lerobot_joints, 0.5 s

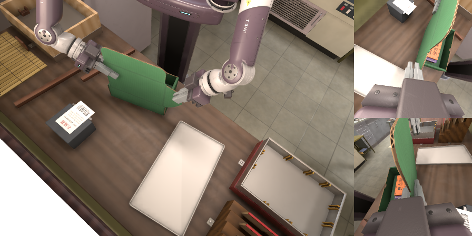R joints 10 50 18 80 -116 -72 31, 498 -72 185, -4 88 -48, 100 5 1, 10. L joints 13 42 6 88 -138 -56 57, 530 167 225, 7 -56 -83, -99 -14 1, 5. Torso joints 808. Base. Camera 874 198 795, -43 -2 -90, -32 94 13
{"right_j1.pos": 10.2, "right_j2.pos": 50.3, "right_j3.pos": 18.3, "right_j4.pos": 80.5, "right_j5.pos": -115.6, "right_j6.pos": -72.0, "right_j7.pos": 31.2, "right_grip.pos": 10, "left_j1.pos": 12.8, "left_j2.pos": 42.0, "left_j3.pos": 5.9, "left_j4.pos": 87.5, "left_j5.pos": -137.8, "left_j6.pos": -56.4, "left_j7.pos": 57.4, "left_grip.pos": 6, "t1.pos": 807.5, "forward.pos": 0.0, "left.pos": 0.0, "turn_left.pos": 0.0}

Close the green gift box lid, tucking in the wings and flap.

{"right_j1.pos": 10.2, "right_j2.pos": 50.2, "right_j3.pos": 18.4, "right_j4.pos": 80.6, "right_j5.pos": -115.3, "right_j6.pos": -71.9, "right_j7.pos": 31.1, "right_grip.pos": 0, "left_j1.pos": 13.4, "left_j2.pos": 35.8, "left_j3.pos": 10.9, "left_j4.pos": 97.7, "left_j5.pos": -133.1, "left_j6.pos": -49.7, "left_j7.pos": 49.6, "left_grip.pos": 0, "t1.pos": 807.6, "forward.pos": 0.0, "left.pos": 0.0, "turn_left.pos": 0.0}
